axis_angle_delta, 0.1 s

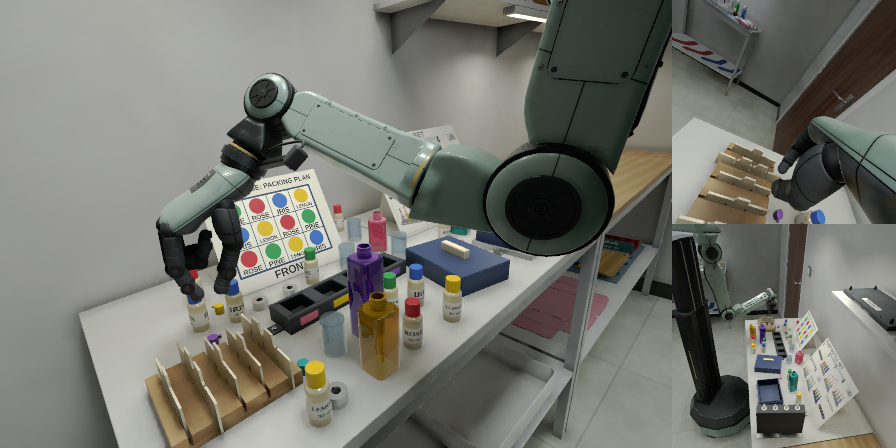R 335 376 150, -1 5 -100, -14 99 5, 2, tips 19 41 148, 21 72 150, 8 52 90, -14 49 80. Base. Camera -136 324 378, 91 -26 -33, -30 -95 -7

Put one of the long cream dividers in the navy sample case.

position: -1.4 3.5 -2.6; rotation: 0.24 -0.02 0.97 4.5; gripper: 0.2; thumb: 0.0 0.0 0.0; index: -0.1 0.0 0.0; middle: 0.0 -0.1 -0.1; ring: 0.0 0.0 -0.1
base: 0.0 0.0 0.0
